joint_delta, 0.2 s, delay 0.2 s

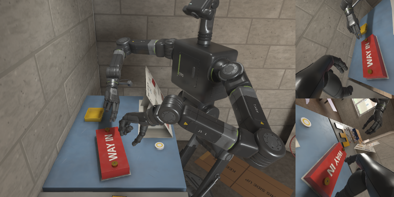R joints 80 59 -98 116 81 -28 -34, 437 -127 146, 40 9 -91, 8 99 13, 96, tips 15 -12 123, 23 106 124, 6 106 125, -10 40 66, -21 39 60. L joints 50 59 -40 114 86 -59 -37, 469 197 247, 39 -8 -92, -27 94 -19, 44, tips 15 -17 124, 24 -76 125, 6 -76 125, -10 -40 66, -22 -39 60. Torso joints 386. Base. Camera 707 760 750, -42 -77 -49, -88 47 3

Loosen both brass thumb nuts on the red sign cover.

Rt500500500i499500500m499500500r500500500l500500500 L539381415384527389167501t500500500i500501500m500500500r500500500l500500500 B500500500
